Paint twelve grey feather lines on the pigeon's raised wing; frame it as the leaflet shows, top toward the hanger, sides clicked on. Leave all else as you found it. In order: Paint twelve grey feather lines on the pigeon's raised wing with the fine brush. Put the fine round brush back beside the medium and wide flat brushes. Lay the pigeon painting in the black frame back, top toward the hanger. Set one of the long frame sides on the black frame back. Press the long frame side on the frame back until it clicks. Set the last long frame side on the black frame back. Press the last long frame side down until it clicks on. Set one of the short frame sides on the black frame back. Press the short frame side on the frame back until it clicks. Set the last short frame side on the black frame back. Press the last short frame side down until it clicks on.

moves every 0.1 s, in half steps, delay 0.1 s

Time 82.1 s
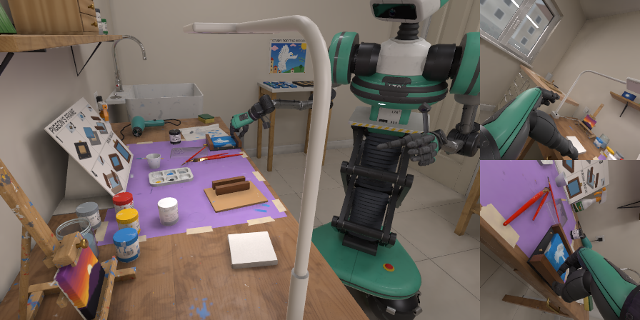C525 R492610562482586548403494476003t515534624i516559625m506544567r491539559l479538554e595574592 L599565418403512480486536592096t515512623i521394624m504394625r487393622l472396602e707591499

Rt500498500i500501500l501500500
Rt500499500i500502500
Rt500498500i500502500
Rt500497500i499504500
Ri500502500
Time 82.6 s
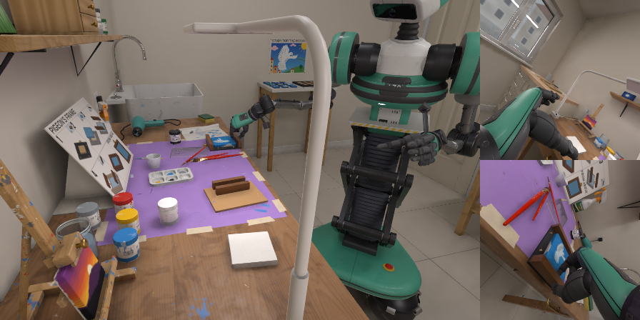C525 R492610562482586548403494476008t515530624i516562625m506544567r491540559l480538554e595575592 L599565418403512480486536592096t515512623i521394624m504394625r487393622l472396602e707591499

Ri499502500m500500502r500500502l500500501
Ri500501500l500500502
Rm500500502r499501505l500501504
Ri500501500m500500502
R506492500m500500502r500500502
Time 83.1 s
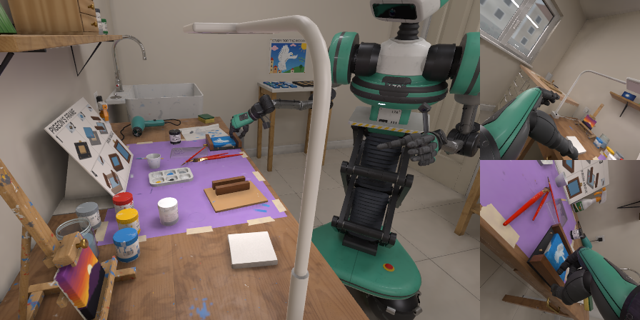C525 R492610562482586548403494476011t515528624i515565625m506544568r491540561l479538556e595575592 L599565418403512480486536592096t515512623i521394624m504394625r487393622l472396602e707591499

R513478502m500500502r500500502l500500501
R518476502m500500502r500500502l500500501
R522488504m500500502e514484515
R521506502m500500502e512482519
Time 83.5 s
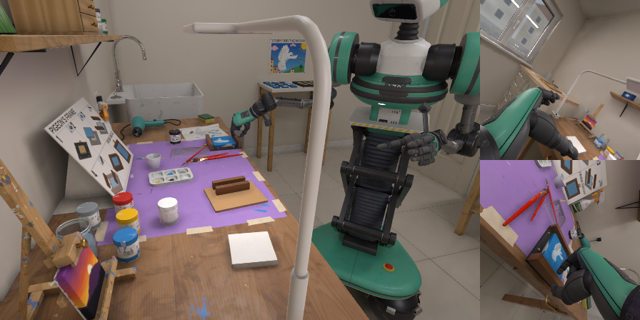C525 R495607562482586548403494476011t515528624i515566625m506543570r490540565l479538559e596574593 L599565418403512480486536592096t515512623i521394624m504394625r487393622l472396602e707591499

R514516501m500500502r500500501e505482517
R506522500m500500502e501490510
R506530500m500500502
R507532502
